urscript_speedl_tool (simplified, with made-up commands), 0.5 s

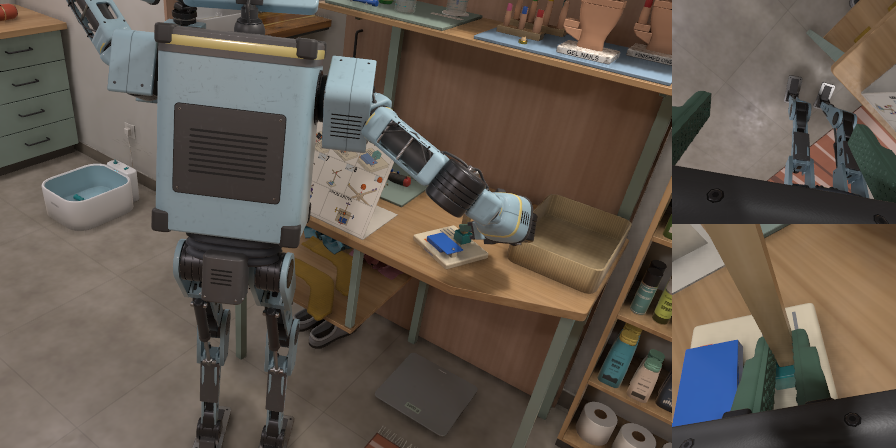R 436 829 1369, -40 52 76, 88 -1 47, 15. L -397 543 1709, 0 100 0, 99 0 -10, 110. Base. Camera 900, 4 53 85, 100 -8 0

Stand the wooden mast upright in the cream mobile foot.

right: speedl(in_tool([0.001, 0.000, -0.001, 0.00, 0.00, 0.00]), a=5)
right: rq_move(177)
left: speedl(in_tool([0.000, 0.000, 0.000, 0.00, 0.00, 0.00]), a=5)
left: rq_move(0)
set_base([0.000, 0.000, 0.000])
